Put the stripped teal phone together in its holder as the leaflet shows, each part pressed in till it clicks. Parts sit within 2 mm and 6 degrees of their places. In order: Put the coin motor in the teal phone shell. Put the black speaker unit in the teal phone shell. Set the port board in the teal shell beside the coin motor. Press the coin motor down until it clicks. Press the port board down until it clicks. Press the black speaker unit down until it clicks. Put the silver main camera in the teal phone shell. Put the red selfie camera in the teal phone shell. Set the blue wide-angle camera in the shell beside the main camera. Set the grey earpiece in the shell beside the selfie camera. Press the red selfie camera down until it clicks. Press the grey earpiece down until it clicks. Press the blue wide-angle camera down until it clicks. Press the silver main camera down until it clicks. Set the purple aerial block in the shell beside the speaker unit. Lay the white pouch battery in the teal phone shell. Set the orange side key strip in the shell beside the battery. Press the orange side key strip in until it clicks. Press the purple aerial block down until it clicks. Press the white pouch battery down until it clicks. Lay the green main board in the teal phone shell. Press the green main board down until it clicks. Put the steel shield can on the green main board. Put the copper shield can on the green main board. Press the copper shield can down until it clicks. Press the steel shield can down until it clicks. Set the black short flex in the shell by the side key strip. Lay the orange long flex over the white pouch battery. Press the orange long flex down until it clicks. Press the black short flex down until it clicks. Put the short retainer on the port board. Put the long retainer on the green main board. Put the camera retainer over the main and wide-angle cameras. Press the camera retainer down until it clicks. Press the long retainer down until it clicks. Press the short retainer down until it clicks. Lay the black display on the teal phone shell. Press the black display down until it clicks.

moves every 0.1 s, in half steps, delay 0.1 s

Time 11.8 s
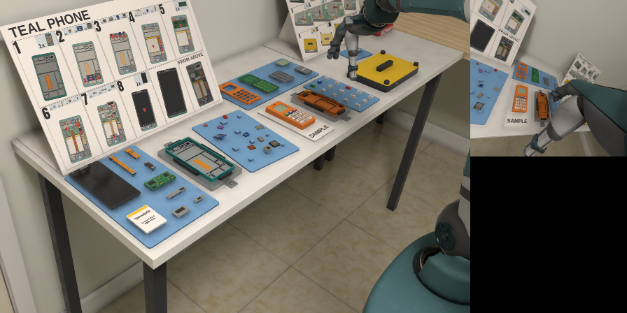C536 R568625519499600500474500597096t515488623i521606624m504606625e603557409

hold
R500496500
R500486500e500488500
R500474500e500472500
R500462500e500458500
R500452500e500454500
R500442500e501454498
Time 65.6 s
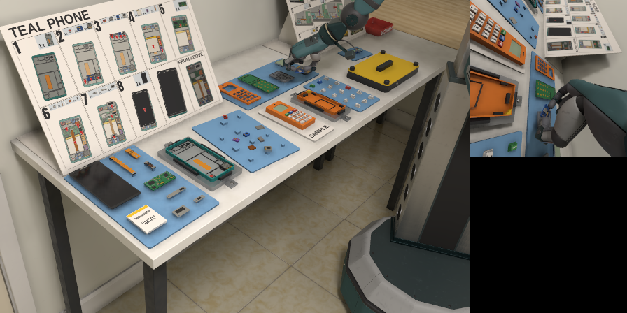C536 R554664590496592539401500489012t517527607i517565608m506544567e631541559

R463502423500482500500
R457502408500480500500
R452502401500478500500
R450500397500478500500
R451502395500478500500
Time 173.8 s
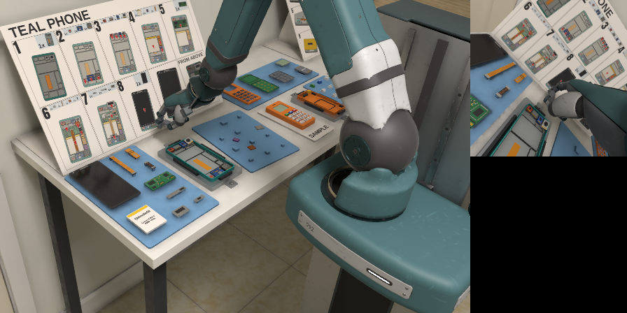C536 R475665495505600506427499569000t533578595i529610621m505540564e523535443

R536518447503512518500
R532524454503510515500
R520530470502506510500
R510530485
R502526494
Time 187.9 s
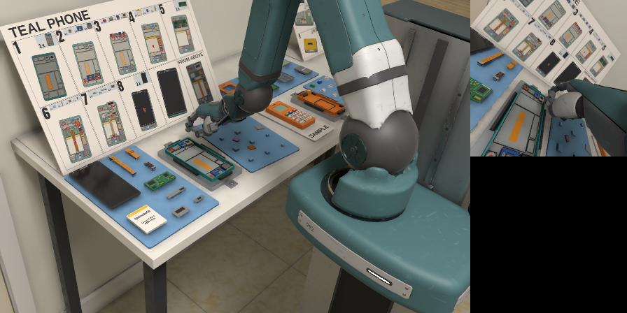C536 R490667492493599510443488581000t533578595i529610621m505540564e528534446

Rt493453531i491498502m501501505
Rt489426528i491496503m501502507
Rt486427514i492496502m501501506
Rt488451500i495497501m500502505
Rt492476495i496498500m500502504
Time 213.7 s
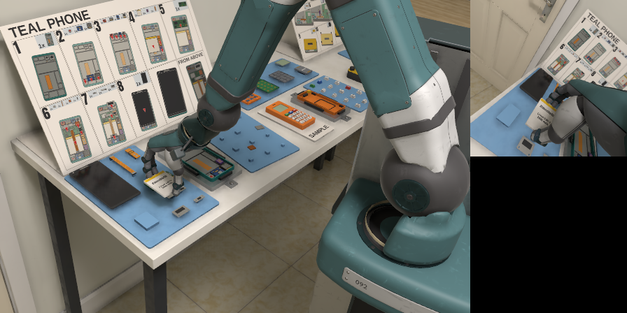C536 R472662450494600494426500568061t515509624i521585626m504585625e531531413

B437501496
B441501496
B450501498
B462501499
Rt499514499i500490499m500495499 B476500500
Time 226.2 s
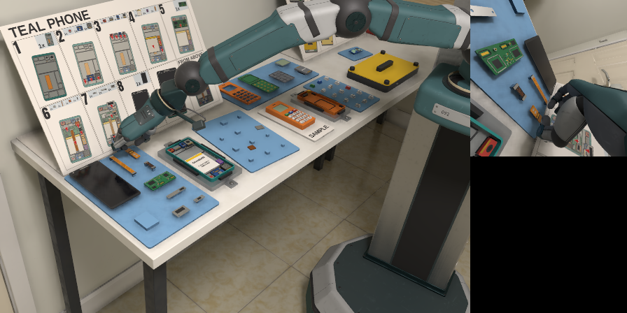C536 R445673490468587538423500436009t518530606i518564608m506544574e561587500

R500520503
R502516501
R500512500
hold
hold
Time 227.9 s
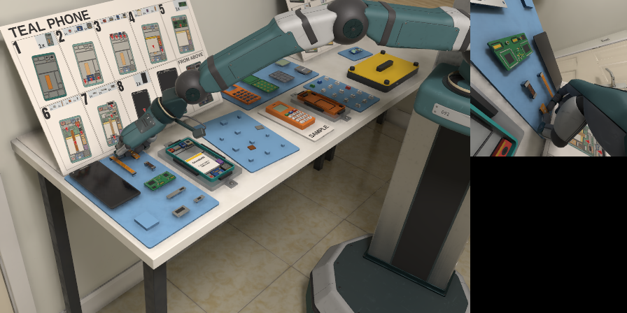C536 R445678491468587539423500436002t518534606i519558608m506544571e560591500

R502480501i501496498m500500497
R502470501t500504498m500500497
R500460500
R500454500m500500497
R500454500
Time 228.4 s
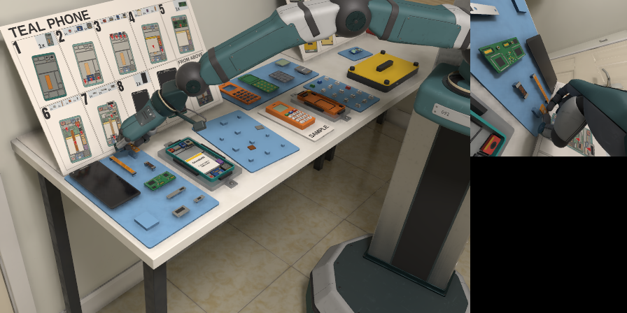C536 R445672491468587539423500436002t518534606i519558608m506544567e561586500

R500466500
R500482500
hold
hold
hold
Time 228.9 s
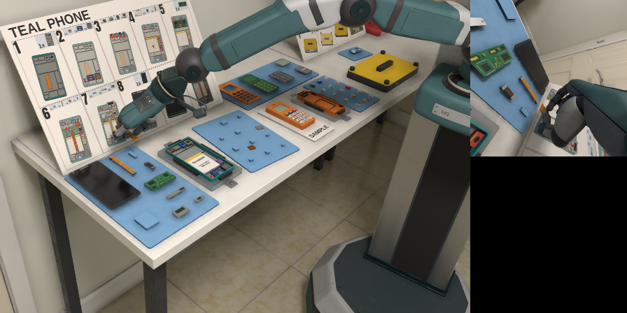C536 R445665491468587539423500436002t518534606i519558608m506544565e562581500

R516502500
R533504501
R556504502
R574506501
R588508500500498500500
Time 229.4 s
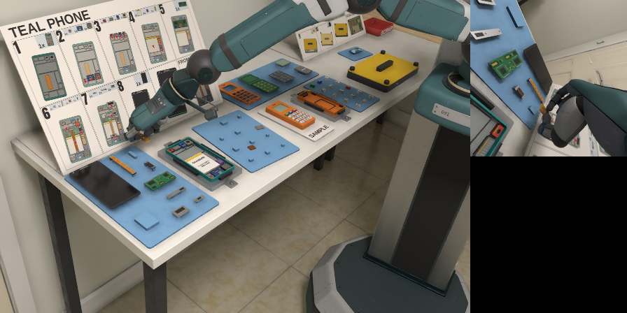C536 R453665491468587538423500436002t518534606i519558608m506544565e564574500

R597510502
R600510502501498498500i500498499m500501500
R600510502t500501500i500498500
R578508502501498498500t500502502i500497502m500500510
R541504500t500502502
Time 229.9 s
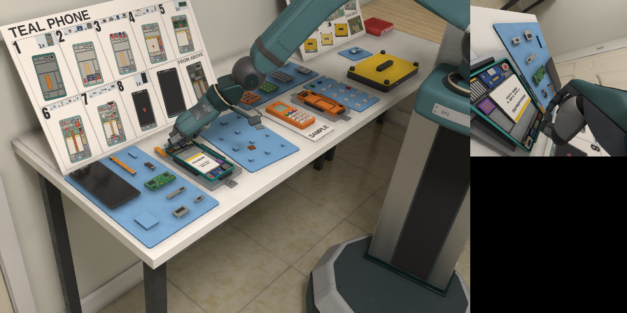C536 R477668491467586538424500435000t518538605i519553606m506544565e573557500

Rt500503502i500498501
Rt500504500
Rt500501499i500498498
R500498500500500500500t500502498i501497498m500500498
R500490500m500500497
R502478501m500500497
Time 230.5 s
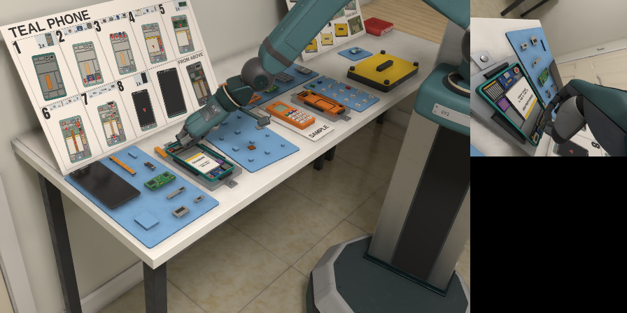C536 R480668491467586538425500434000t518540606i519552608m507544574e575554500

R504466514500502500500m500500497
R506458531500506500500m500500497
R508456548500508500500
R511456559500510500500
R511460559500510500500m500500499
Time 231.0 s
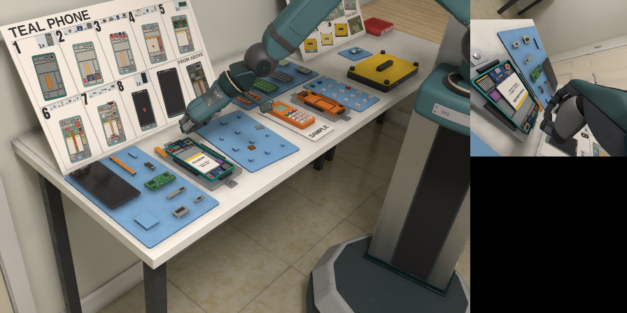C536 R481660496468586539423500437000t518540606i520551608m507544569e579548503

R511468550500508500500
R505482532500506500500t500501499
R503492515
Ri500498499
R500500503
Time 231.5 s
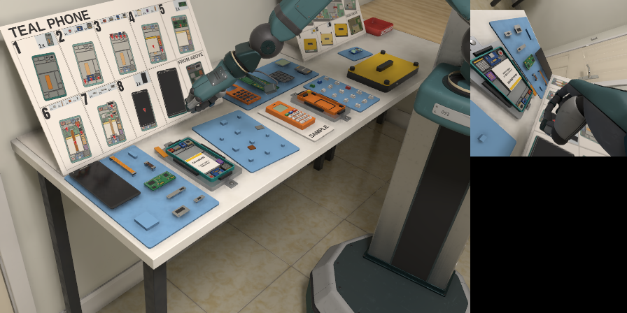C536 R484653506470586541419499442000t518540606i520551608m507544568e583543507

hold
hold
R516490500
R534478499
R557462500
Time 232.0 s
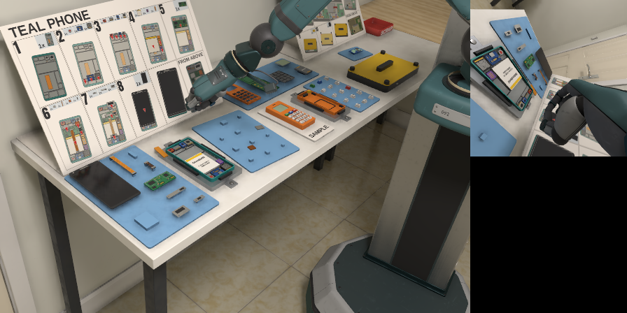C536 R485653507470586541419500442000t517539606i519551608m507544568e584542507

R574454501
R578452502
R571456502
R543474501
R517490501
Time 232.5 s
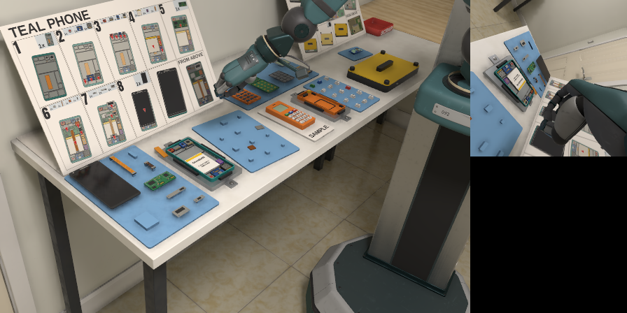C536 R502642506470586541419499441000t517539606i519551608m507544568e599530507

hold
R499500502501500498500
hold
Ri500499499
hold
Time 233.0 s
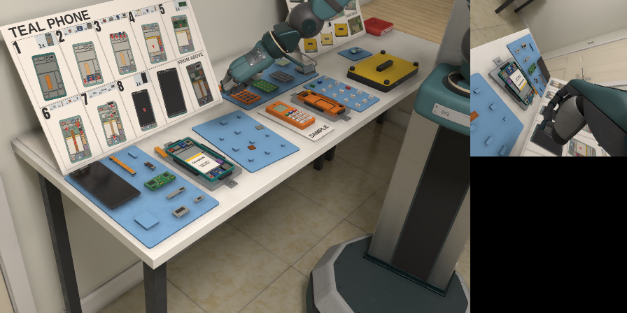C536 R504640507470586541419500441000t517539606i519551608m507544568e601529507

Rt500501499 B506500505
B517500513
B530501523
B541501532
R500502497 B551502539
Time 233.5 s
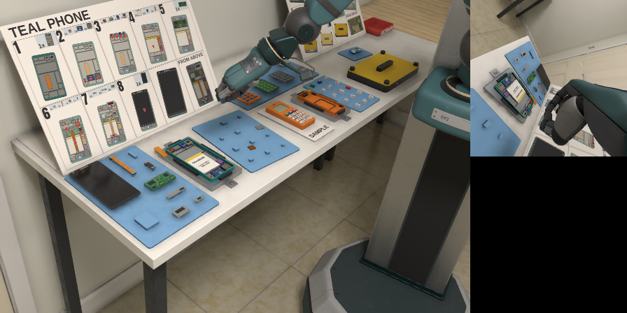C536 R500640493468586539422500438000t517539605i519551607m507544568e598529500

R501500498500500500500 B559502544
B565503549
B568503552
R500500500 B569504553
B568503552
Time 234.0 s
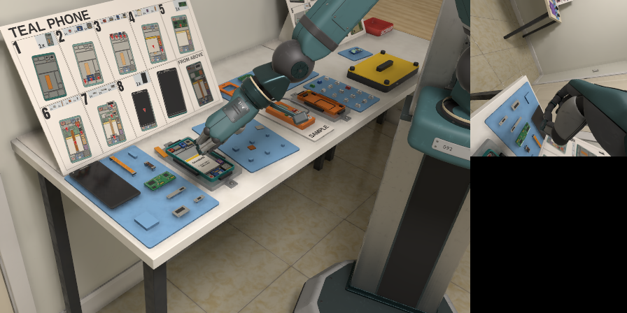C536 R491641440462586533433500426000t517539605i519551607m507544568e587529466

B564503548
Ri500498499 B558503543
B550502538
B540501529
R500498503 B529501520
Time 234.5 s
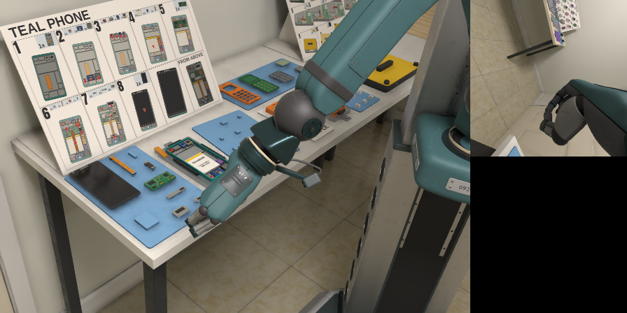C536 R492641390458586527446500416000t517539605i519551607m507544568e582529428

B516501512
R502498504t500502500 B506500502
B505500495
B511500488
B518500482
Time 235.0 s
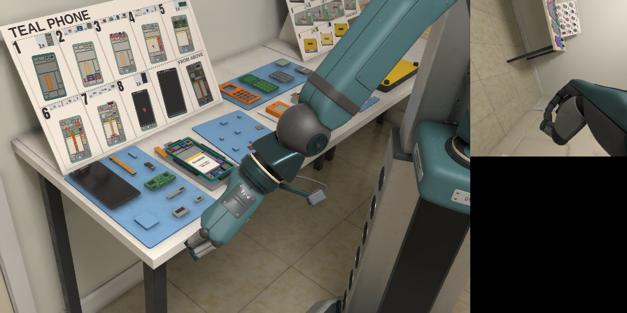C536 R492640381457586526447500415000t517540606i519551607m507544568e581529419

R498502496 B525500475
B531500468
R499500502 B537499461
B542498455
B548498450
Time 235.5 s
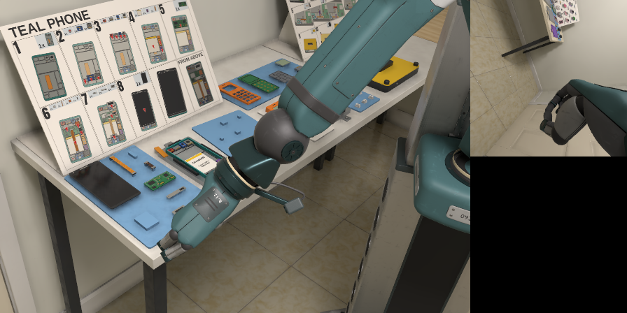C536 R481640380460586531439500421000t517540606i519551607m507544568e575529410

B553498447
B558497442
R497502500 B563496437
B567496433
B569496431
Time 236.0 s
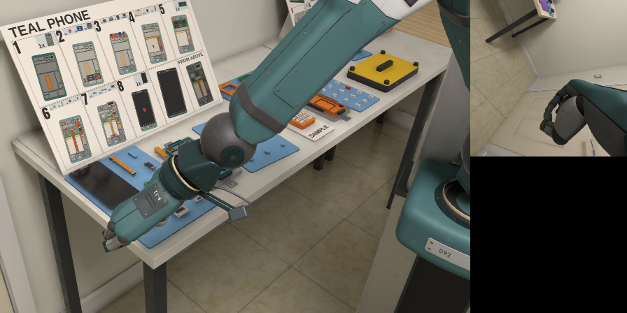C536 R461640383467586538424500435000t517540606i519551607m507544568e560529393

R500500500 B571495428
Rt500501499 B575495425
R499500502 B577494424
B578494423
B578494423
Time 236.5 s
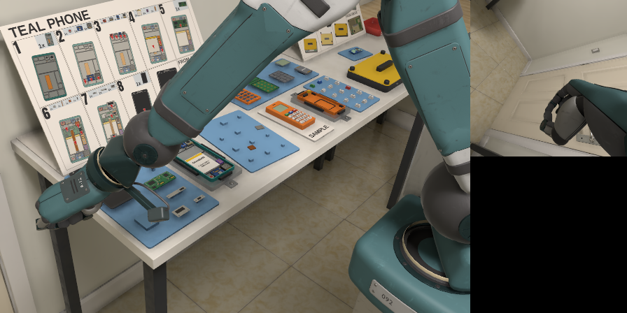C536 R437641392478586546410500457000t517539606i519551607m507544568e536529376

B578494425
R500500500500500500500 B578494424
B577494425
B576494426
B574495428
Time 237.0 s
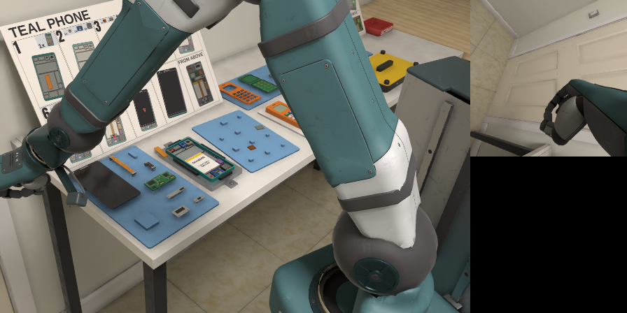C536 R415640408491586550401500483000t517539606i519551607m507544568e505529366

B571495432
B568495434
B564495436
B560496442
R500500500 B556497447
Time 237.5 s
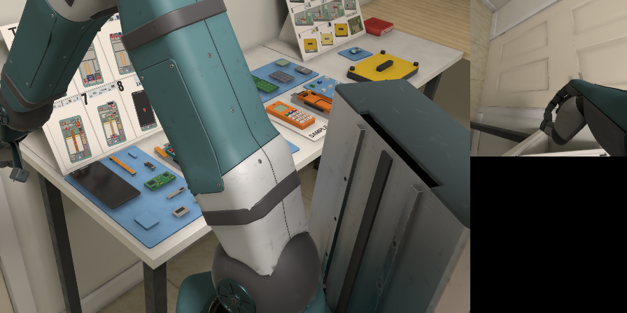C536 R400641427504586550400500508000t517539606i519551607m507544568e477529364

B551497451
B545497455
B540498461
B534498469
B528498474
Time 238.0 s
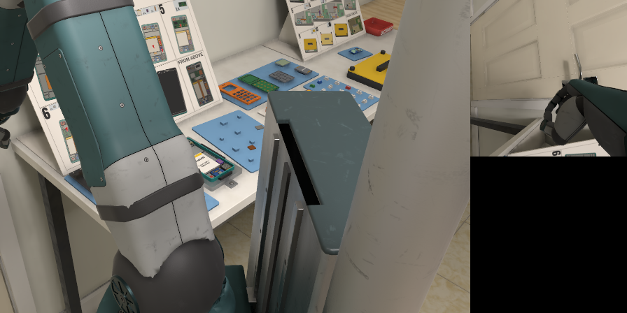C536 R392641441512586549403500524000t517539606i519551607m507544568e456529367

R500500500 B522499481
B516499488
R500500497 B509499493
hold
hold
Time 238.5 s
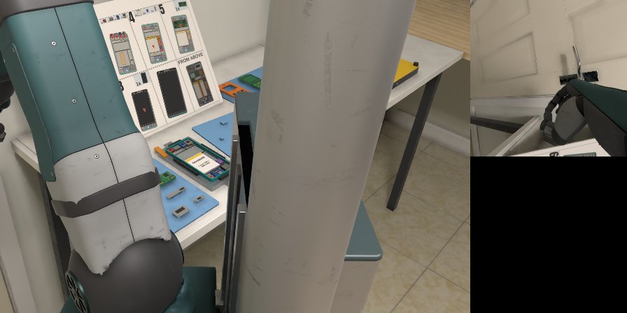C536 R388641446515586548404500529000t517539606i519551607m507544568e448529369

hold
hold
hold
hold
hold
